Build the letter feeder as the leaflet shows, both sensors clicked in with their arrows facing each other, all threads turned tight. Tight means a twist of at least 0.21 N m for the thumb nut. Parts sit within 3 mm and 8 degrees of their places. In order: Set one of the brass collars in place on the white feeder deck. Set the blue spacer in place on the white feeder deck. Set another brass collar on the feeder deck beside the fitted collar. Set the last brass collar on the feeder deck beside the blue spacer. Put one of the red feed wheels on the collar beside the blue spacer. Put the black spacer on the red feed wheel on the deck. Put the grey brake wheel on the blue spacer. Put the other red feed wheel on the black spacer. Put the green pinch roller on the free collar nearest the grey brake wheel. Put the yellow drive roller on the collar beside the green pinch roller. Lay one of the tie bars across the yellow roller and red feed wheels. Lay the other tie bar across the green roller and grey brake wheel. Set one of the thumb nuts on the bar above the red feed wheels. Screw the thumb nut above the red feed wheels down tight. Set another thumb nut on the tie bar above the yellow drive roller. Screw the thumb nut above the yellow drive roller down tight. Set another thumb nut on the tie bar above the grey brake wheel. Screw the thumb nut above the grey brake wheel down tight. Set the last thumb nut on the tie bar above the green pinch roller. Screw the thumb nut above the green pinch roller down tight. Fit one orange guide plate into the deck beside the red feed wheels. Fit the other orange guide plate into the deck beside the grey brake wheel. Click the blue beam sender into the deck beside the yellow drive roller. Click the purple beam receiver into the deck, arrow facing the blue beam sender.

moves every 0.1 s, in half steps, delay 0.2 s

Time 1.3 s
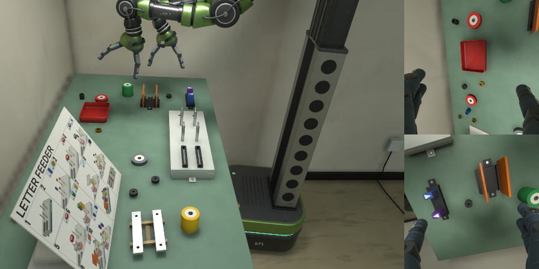C534 R474645605500600500400500505126t500425646i512574647m488574647e534563636 L432632558452588502588548496126t500575645i512426647m488426647e530569554

R504498501 L504498501
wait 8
R502496504500502500500t500501500i500499500m500499500 Lt500499500i500501500m500501500
R489486512500510500500t500509500i500491500m500491500 Lt500491500i500509500m500509500
R475474521500520500500t500512500i500488500m500488500 Lt500488500i500512500m500512500
R459462530500532500500t500511500i500489500m500489500 Lt500489500i500511500m500511500
R449454538499540501500t500510499i500490499m500490499 Lt500489500i500511500m500511500
R447450543499546501500t500511500i500489500m500489500 Lt500489500i500511500m500511500
R450448543500548500500t500511500i500489500m500489500 Lt500489500i500511500m500511500
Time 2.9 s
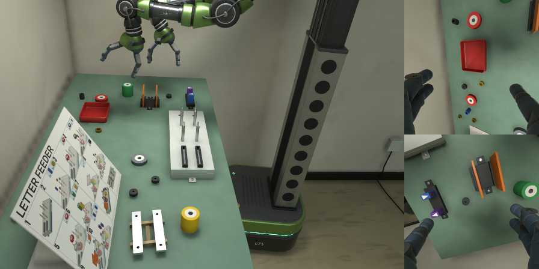C534 R470642608500600500401500515109t500436646i512562647m488562647e532561638 L432632558452588503588548496110t500564646i512437647m488437647e530569554

R458450543500548500500t500512500i500488500m500488500 Lt500489500i500511500m500511500
R464452543500548500500t500511500i500489500m500489500 L504498504500502500500t500489498i500511497m500511497
R472454542500548500500t500511500i500489500m500489500 L509500517499512501500t500489494i500511493m500511493
R478456542500548500500t500504500i500497500m500497500 L517502532497524506500t500488488i500512487m500512487
R485458543500548500500t500516498i500488499m500488499 L526504546496534507500t500488485i500512486m500512486
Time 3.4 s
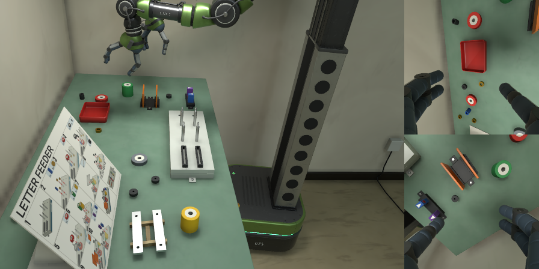C534 R458630618500600500414500551073t500454646i512544647m488544647e527558646 L432632559452588503588548495073t500546645i512456645m488456645e530569554

R492462541500548500500t500503500i500498500m500498500 L533504552496540507500t500489489i500511490m500511490
R499464543499548501500t500516497i500487498m500487498 L538504556495544506500t500492496i500504498m500504498
R505466539499548501500t500496500i500502500m500502500 L542504555493544507500t500495498i500503498m500503498
R510468539500548500500 L545504555493546507500t500496499i500504499m500504499
R516472536500546500500t500492501 L548504552493546507500t500492496i500507497m500507497
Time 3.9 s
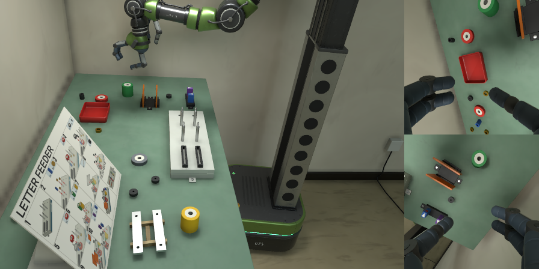C534 R455622626500600500438500578048t500468644i512533646m488533646e531565652 L438633569451586513581551471042t500530630i512471632m488471632e538576557

R520476535500546500500 L552504550493546505500t500485493i500511496m500511496
R524476533500548500500 L554502547493544505500t500498500i500501500m500501500
R530478533500548500500 L556500546493544505500t500505503i500498502m500498502
R534480534500548500500 L559500543492544503500t500508504
R540482534500548500500 L561500540492544503500i500498501m500498501
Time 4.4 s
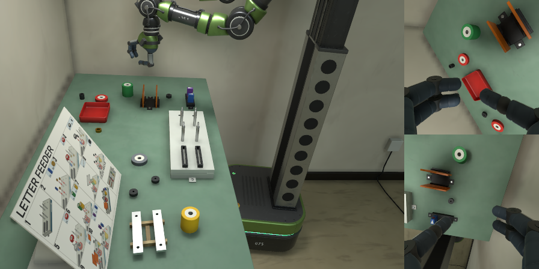C534 R458617633500600500466500594060t500461645i512538646m488538646e538571656 L447634579453585524566552445022t500518625i512479628m488479628e547581559

R544482535500548500500 L564498537492544503500
R550484532500548500500 L567496534489544503500
R554484533500548500500 L568496530489544503500
R555486532500546500500 L566494528489544503500
R555488529500542500500 L563492525489544501500
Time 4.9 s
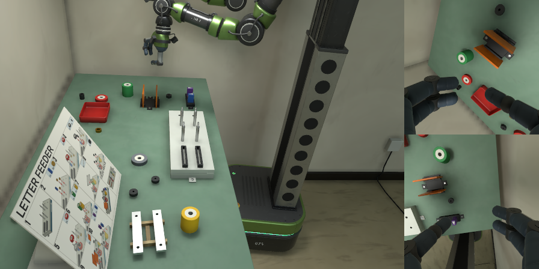C534 R467613641500600500505500600060t500461645i512538646m488538646e553582661 L461634589461586534540548422033t500526629i512475631m488475631e560587560

R545492522500532500500 L561488526489544501500
R532494516501522499500 L553486525487544502500
L548484525486544501500
L542482522486544501500
R503500500 L536480522486544501500
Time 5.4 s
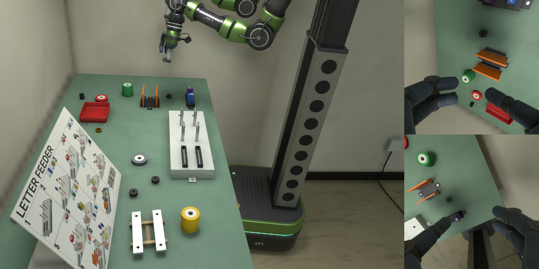C534 R476611646500600499530501596060t500461645i512538646m488538646e562586662 L473632594471588537514542410033t500526629i512475631m488475631e567589560

L534476523486544501500
L529474524484542499500
L528472523483542501500
L526472521482542499500
L525472520482542499500
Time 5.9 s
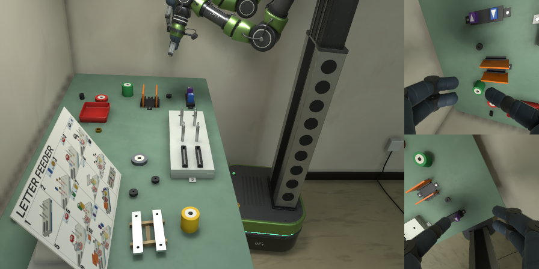C534 R477611647500600500531500595060t500461645i512538646m488538646e563586662 L482627599484593534481531407033t500526629i512475631m488475631e571590561

L523472519482542499500
L525472517482542499500
L525470514482540499500
L526470513479540500500
L526468510479540500500
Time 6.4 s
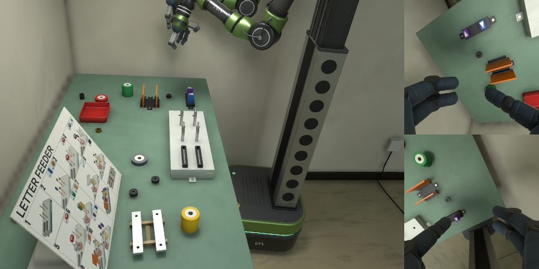C534 R477611647500600500531500595060t500461645i512538646m488538646e563586662 L487621603493597524452518414033t500526629i512475631m488475631e571590564

L524468509479540500500
L524466506477540498500
L523468505477538498500
L522470506480532498500
L519476503484526499500
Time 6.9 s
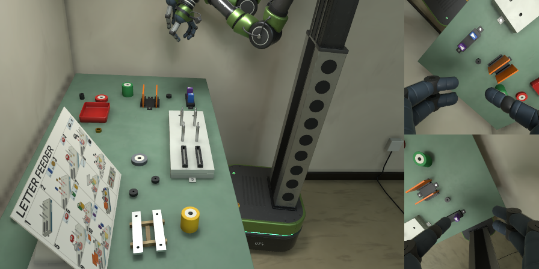C534 R477611647500600500531500595060t500461645i512538646m488538646e563586662 L492615605499600509428506430033t500526629i512475631m488475631e571590566

L513484501490516499500
hold
hold
hold
hold
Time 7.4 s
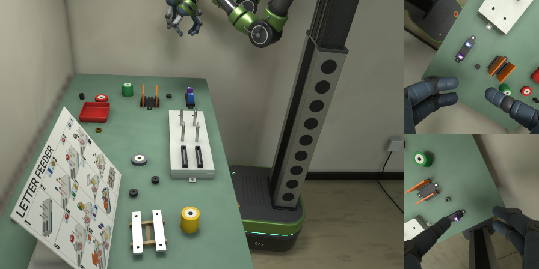C534 R477611647500600500531500595060t500461645i512538646m488538646e563586662 L495611606500600500419500441033t500526629i512475631m488475631e572589567

hold
R504496498
L504498498
hold
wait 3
B503504501
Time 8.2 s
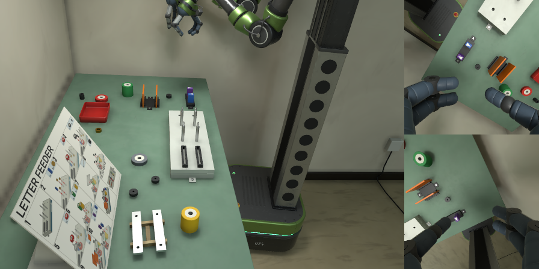C534 R477611647500600500531500595060t500461645i512538646m488538646e563586662 L495611606500600500419500441033t500526629i512475631m488475631e572589567

B507511502
B512519504
B517526506
B521534508
B525540509
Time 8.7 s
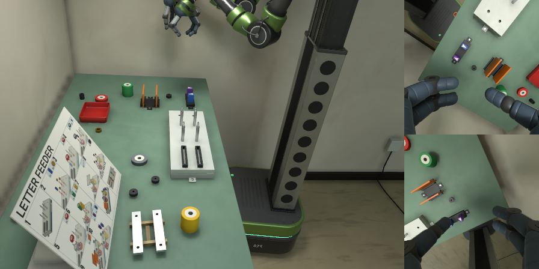C534 R472611639500600499530500595060t500461645i512538646m488538646e557586654 L490611598500600500420500440033t500526629i512475631m488475631e567589560

B528545510
B531550510
L504498501 B533554511
B535556512
B536557513
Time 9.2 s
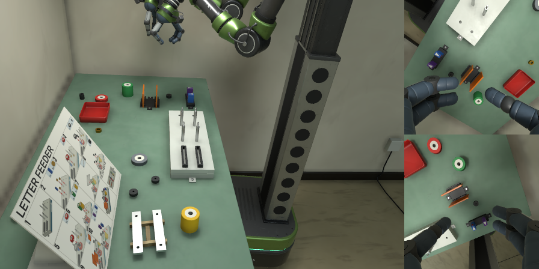C534 R453611608500600500526500596060t500461645i512538646m488538646e538586627 L473611567500600500422500437033t500526629i512475631m488475631e552589533

B537558513
B536558513
B535556512
B534554512
B531550511
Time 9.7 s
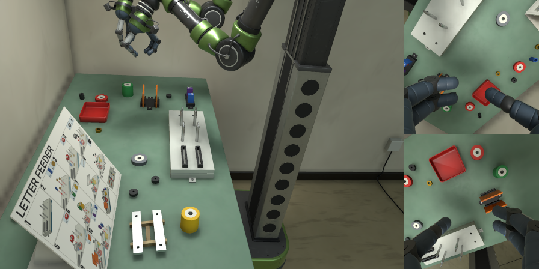C534 R434611572501600500522500598060t500461645i512538646m488538646e520586599 L456611533500600500425500434033t500526629i512475631m488475631e538589506

B528545510
B525539509
L504498504499500501500 B521533507
B516526505
R505498507499500501500 B512519504
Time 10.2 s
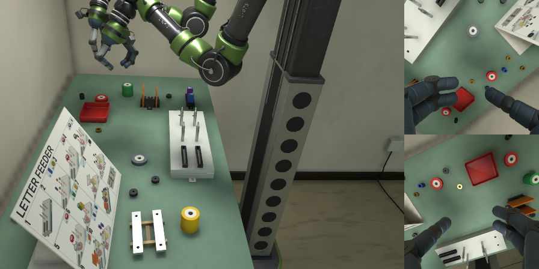C534 R418611538501600500518500598060t500461645i512538646m488538646e501586565 L441611500500600500428501431033t500526629i512475631m488475631e523590473

B507511503
hold
hold
hold
R501504501 L501504501
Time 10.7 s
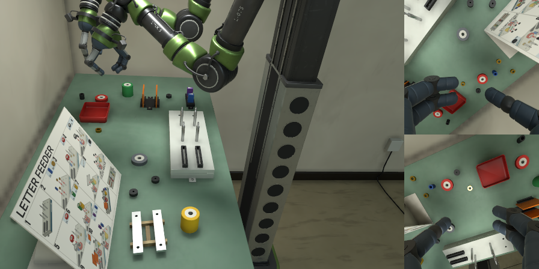C534 R415611532500600500517500598060t500461645i512538646m488538646e498587559 L439611494500600500428500430033t500526629i512475631m488475631e521590467

R500514497e496512499 L500514497e497514500
R500528494e496530499 L500530494e497530500
R501544496e497544500 L501544496e497546500
R501556499e500552500 L501556499e500552500
R503560500e500554500 L503560500e501554499
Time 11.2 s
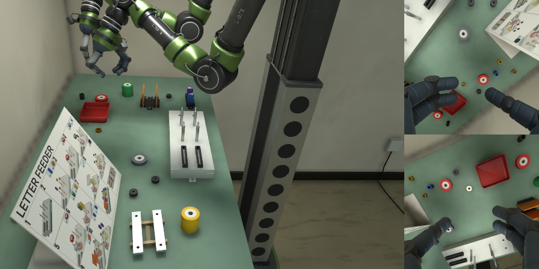C534 R415615532500600500517500598060t500461645i512538646m488538646e498591559 L439615494500600500428500430033t500526629i512475631m488475631e520594467

R504560501e500554500 L504560501e501554499
R504554501e500552500 L503556500e500552500
R503552500e499550499 L503552500e499550501
R501548499e497550500 L501548499e497550500
R501550499e497550500 L501550499e497550500
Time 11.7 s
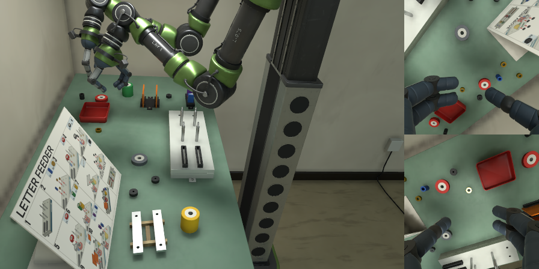C534 R415627532500600500517500598060t500461645i512538646m488538646e499600559 L439627494500600500428500430033t500526629i512475631m488475631e521603467

R501550499e497550500 L501548499e497550500
R503548500e497550500 L503548500e497550500
R503546500e497550500 L503546500e497550500
R503546500e497550500 L503548500e497550500
R503548500e497550500 L503548500e497550500
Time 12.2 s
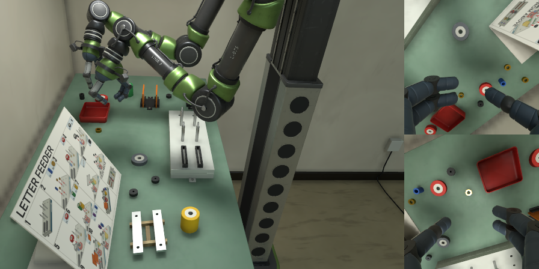C534 R415638532500600500517500598060t500461645i512538646m488538646e499611559 L439638494500600500428500430033t500526629i512475631m488475631e521614467

R501542499e496550499 L501544499e496550502
R501532499e493544499 L501532499e494544503
R501516499
hold
hold
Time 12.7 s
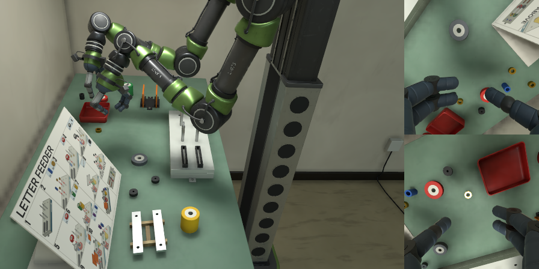C534 R415647532500600500517500598060t500461645i512538646m488538646e498623559 L439647494500600500428500430033t500526629i512475631m488475631e520626467

hold
R510496525500506500500 L495506512500508500500
R515492552500514500500 L486510525500518500500
R522486585500522500500 L475514539500532500500
R527484606500526500500 L470518548500540500500
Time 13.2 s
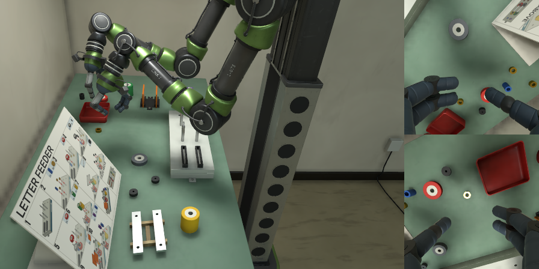C534 R416647536500600500521500598060t500461645i512538646m488538646e499624560 L437648495500600500425500433033t500526629i512475631m488475631e520626468

R529480619500530500500 L466524552501544501500
R531480620501530499500 L466528552501544501500
R529480622503530500500 L466534552501546501500
R531480620503530500500 L464540554501546501500
R531480620503532500500 L460556558501546501500
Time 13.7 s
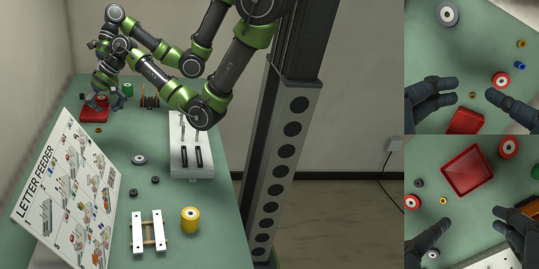C534 R422643560500600499541501591060t500461645i512538646m488538646e506626567 L430654507500600500408500460033t500526629i512475631m488475631e516624471

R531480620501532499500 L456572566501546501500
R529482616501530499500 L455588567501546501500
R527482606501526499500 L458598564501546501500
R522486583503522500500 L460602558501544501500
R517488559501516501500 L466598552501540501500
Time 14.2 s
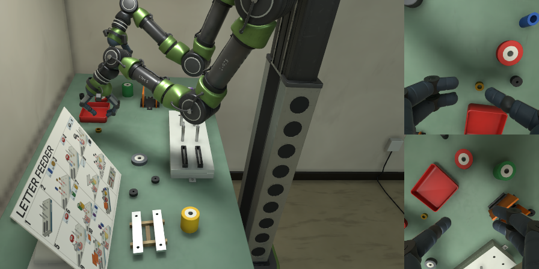C534 R427639584500600499559500581060t500461645i512538646m488538646e508626572 L421667519501600499401501490033t500526629i512475631m488475631e512622474

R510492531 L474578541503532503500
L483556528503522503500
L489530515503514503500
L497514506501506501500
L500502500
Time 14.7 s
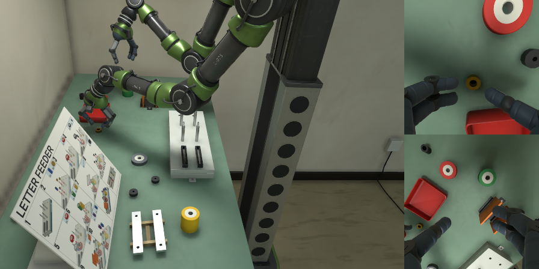C534 R429638594500600500566500576060t500461645i512538646m488538646e508626575 L415685529500600499401501515033t500526629i512475631m488475631e504618479

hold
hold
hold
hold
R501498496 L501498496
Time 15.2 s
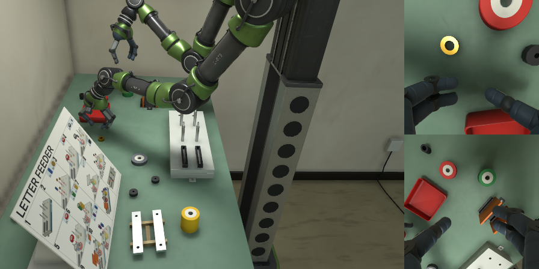C534 R429638594500600500565500576060t500461645i512538646m488538646e508626575 L414686529500600500401500517033t500526629i512475631m488475631e504617480

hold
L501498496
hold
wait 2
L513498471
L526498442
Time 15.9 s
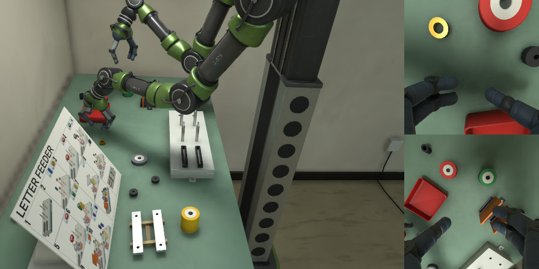C534 R429638594500600500565500576060t500461645i512538646m488538646e508626575 L414686529500600500401500516033t500526629i512475631m488475631e504617480

L540498412
L546498399
L541498410
L531500434
L518500462
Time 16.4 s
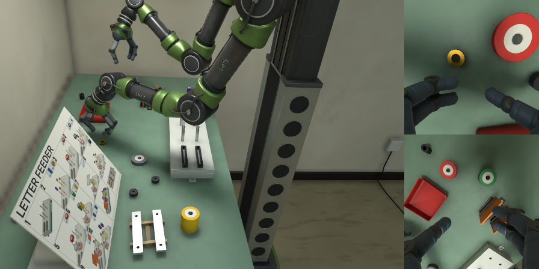C534 R429638594500600500565500576060t500461645i512538646m488538646e508626575 L420686515500600500401500516033t500526629i512475631m488475631e515624469

hold
hold
hold
hold
L501512501
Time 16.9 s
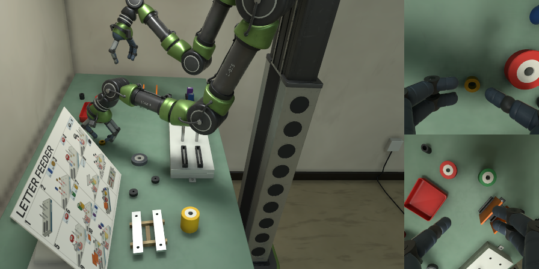C534 R429638594500600500565500576060t500461645i512538646m488538646e508626575 L423686508500600500401500516033t500526629i512475631m488475631e518626466

L500528503
L500536503
L501534501
L503522500
hold
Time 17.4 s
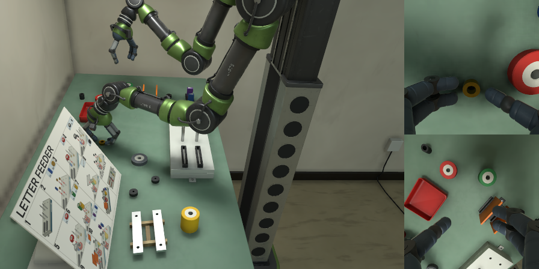C534 R429638594500600500565500576060t500461645i512538646m488538646e508626575 L423691509500600500401500516033t500526629i512475631m488475631e517625467

L504506498
hold
Lt500502501
hold
Lt500496501i500505500m500505500
hold
Li500505500m500505500
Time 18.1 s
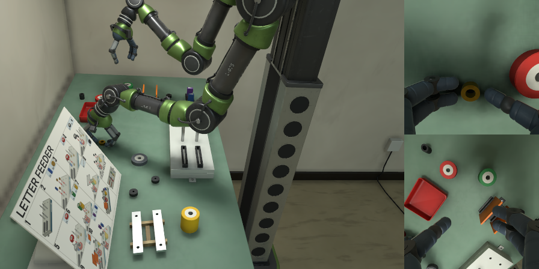C534 R429638594500600500565500576060t500461645i512538646m488538646e508626575 L423692509499600500401499516032t500525628i512476630m488476630e517625467

Lt500496501i500505500m500505500
Lt500496501i500505500m500505500
Lt500496501i500505500m500505500
Lt500496501i500505500m500505500
Lt500501501i500501500m500501500
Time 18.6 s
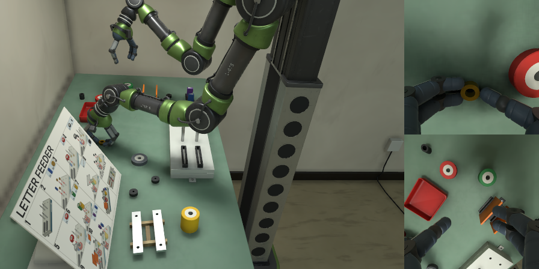C534 R429638594500600500565500576060t500461645i512538646m488538646e508626575 L422692509499600500401499516018t500518629i512483631m488483631e517625467

Lt500498499i500502499m500502499
Lt500495497i500504497m500504497
Lt500492496i500506497m500505497
Li500505497
L511492499m500505498
L526470505500502500500i500506498
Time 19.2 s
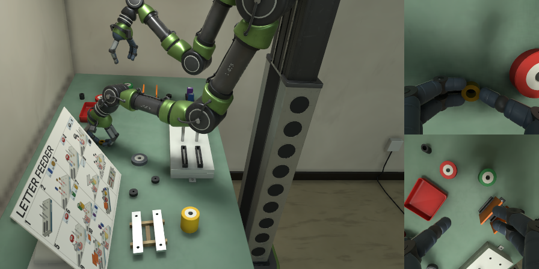C534 R429638594500600500565500576060t500461645i512538646m488538646e508626575 L423692509499600500401499516015t500517628i512485630m488485630e517625467

L550448513500506500500
L579434523500510500500i500506497m500506497
L602434531500512500500
L612436535500512500500
L615438535501512499500
